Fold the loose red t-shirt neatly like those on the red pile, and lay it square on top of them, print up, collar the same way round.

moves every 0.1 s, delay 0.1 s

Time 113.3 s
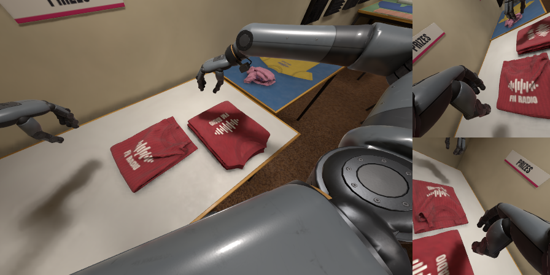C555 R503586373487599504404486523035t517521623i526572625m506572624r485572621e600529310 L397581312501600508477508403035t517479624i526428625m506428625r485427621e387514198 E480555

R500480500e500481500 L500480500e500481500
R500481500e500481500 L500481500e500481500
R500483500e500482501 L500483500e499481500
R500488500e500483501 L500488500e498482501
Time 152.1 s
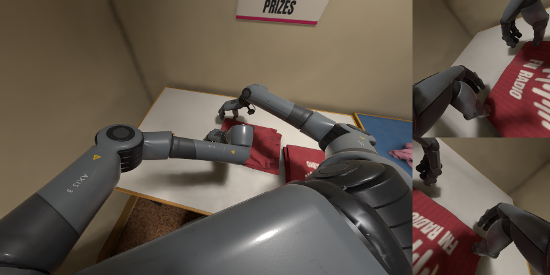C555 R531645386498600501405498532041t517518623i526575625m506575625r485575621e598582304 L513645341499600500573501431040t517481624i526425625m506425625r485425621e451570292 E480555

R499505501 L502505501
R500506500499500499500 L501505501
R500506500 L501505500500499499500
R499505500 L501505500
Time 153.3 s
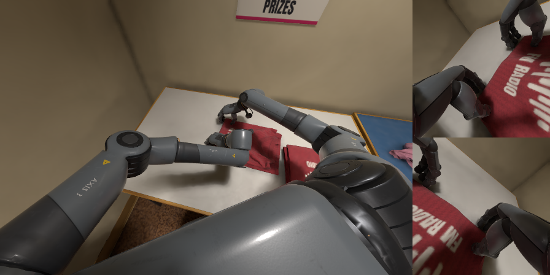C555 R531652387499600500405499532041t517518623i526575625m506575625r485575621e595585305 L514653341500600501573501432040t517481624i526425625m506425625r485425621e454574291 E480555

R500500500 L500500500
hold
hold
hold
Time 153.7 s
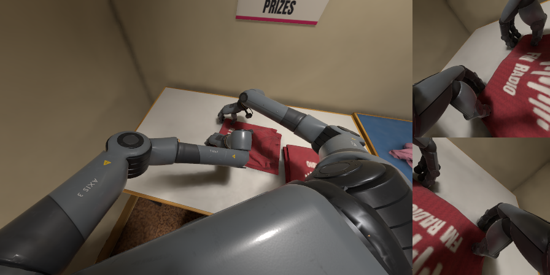C555 R531652386499600500405499532041t517518623i526575625m506575625r485575621e595585304 L514653341500600501573501432040t517481624i526425625m506425625r485425621e454574291 E480555

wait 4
Rt500500501
hold
hold
hold
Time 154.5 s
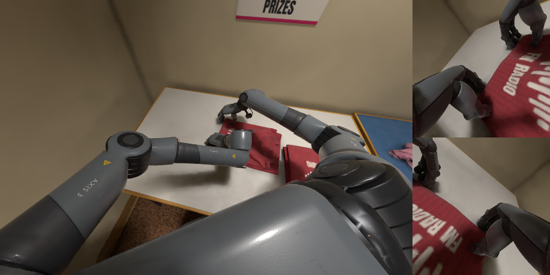C555 R531652387499600500405499532041t517518624i526575625m506575625r485575621e595585305 L514653341500600501574501432040t517481624i526425625m506425625r485425621e454574291 E480555

hold
R501502500 L500502500
Rt501500499 L500503500
R500503500 L500503500
L500503501
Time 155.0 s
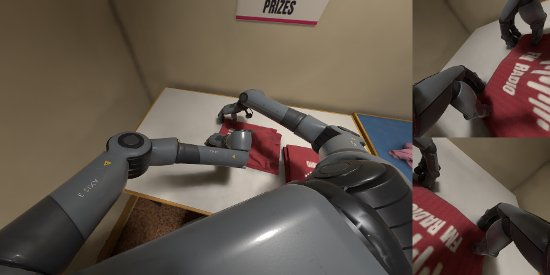C555 R531652387499600500405499532040t517519624i526575625m506575625r485575621e595585305 L514653341500600501574501432040t517481624i526425625m506425625r485425621e454574291 E480555

L500503501
R500503499 L500502500
L500502500
R500503500 L500502500t500501500
Rt500500501 L500502500
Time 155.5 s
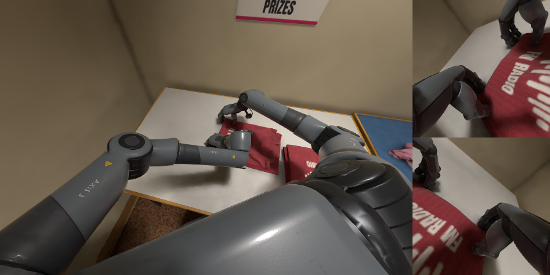C555 R531653387500600500405500532041t517519623i526575625m506575625r485575621e595585305 L514654341500600501574500432040t517481624i526425625m506425625r485425621e455575291 E480555

Lt500501500
Lt500501500
L500502500
Lt500501500
hold
R500504500 Lt500501500
R500504500500499499500 L500503501499500500500
R500504500499499498500 L500503501499500499500
R500504500499500498500 L500503500498500499500
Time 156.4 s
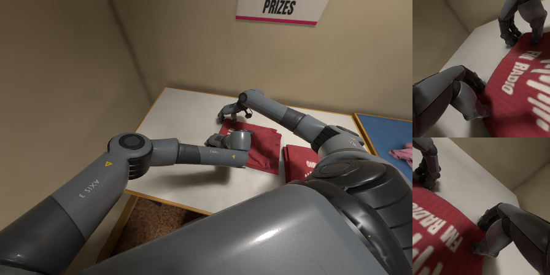C555 R531653387502600499405502531040t517519624i526575625m506575625r485575621e594585306 L514654342501600500574499432040t517481624i526425625m506425625r485425621e454575291 E480555

R500504500499500498500t500499499 L500503500498500499500
R500504500499500498500 L500503501499500499500
L500503500499500499500t500502500
hold
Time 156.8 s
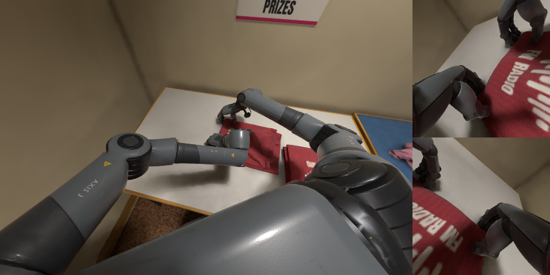C555 R531653387505600498405505532040t517519623i526575625m506575625r485575621e593584306 L514655342503600498574497432040t516481623i526425625m506425625r485425621e454575291 E480555

R500503500500500500500 Lt501502500
Rt499499501
Li500500499
Rt500503501i499495500m500495500r500495500 L500503500t500496500i499506499m500505500r500505500
R501504499t500504500 L501503500
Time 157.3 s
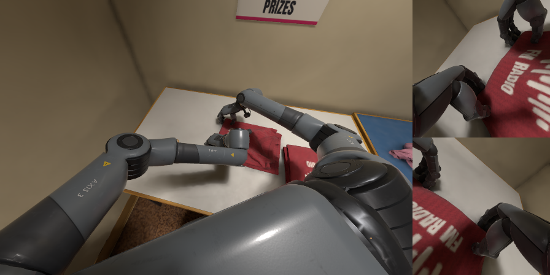C555 R531653387505600498405505532040t517519623i526575625m506575625r485575621e593584306 L514655341503600497574496432040t517482623i526425625m506425625r485425621e454575291 E480555

R502504499t500505500i499494500m500495500r500495500 L501503499i500504500m500505500r500505500
R503504499t500505500i499494500m500495500r500495500 L501503499t500496501i500504501m500505500r500505500
Ri499494500m500495500r500495500 L501504499t500496500i500504500m500505499r500505500
R502504500t500504500i499494500m500495500r500495500 L501504499t500496500i500505500m500506500r500505500
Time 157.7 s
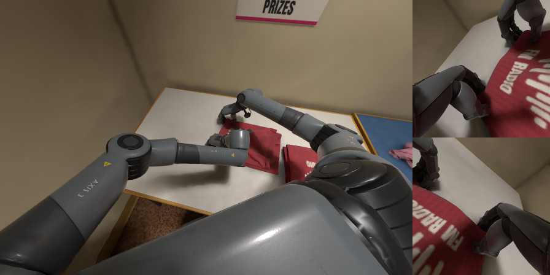C555 R532653387505600499405505532029t517523624i525568625m506569625r486568621e594584306 L515655341503600498574496432031t516478624i526430625m506431625r486432621e454575291 E480555

R503504499t500505500i499494500m500495500r500495500 L501504498t501495500i499506500m500505500r500505500
R503504499t500505500i499494500m500495500r500495500 Lm500505500r500505500
R503504500t500505500i499493500m500495500r500495500 L501503499t500495500i499506500m500506500r500505500
R503504500t501506500i499493499m500495500r500495500 L501504499t500494500i499508500m500506500r500505500
